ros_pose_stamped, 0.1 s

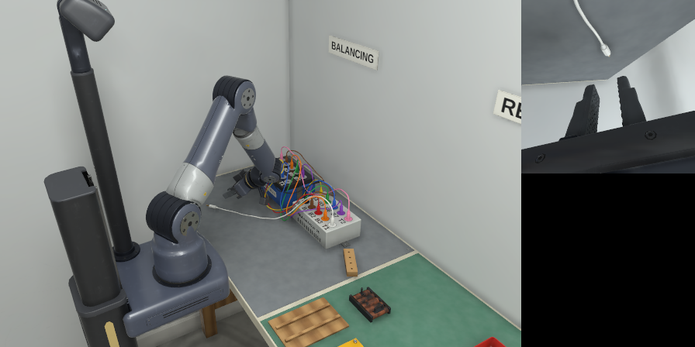R 358 315 90, -40 68 -61, -84 -54 -6, 24. Base. Camera -210 -995 966, 41 77 -49, 87 -49 -4
pose: {position: {x: 0.3576, y: 0.3149, z: 0.0901}, orientation: {x: -0.795, y: 0.417, z: 0.374, w: 0.233}}
gripper: {position: 0.0236}
base: {forward: 0.0000, left: 0.0000, turn_left: 0.000}

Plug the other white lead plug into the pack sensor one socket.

pose: {position: {x: 0.3573, y: 0.3146, z: 0.0669}, orientation: {x: -0.771, y: 0.443, z: 0.394, w: 0.233}}
base: {forward: 0.0001, left: 0.0000, turn_left: 0.000}
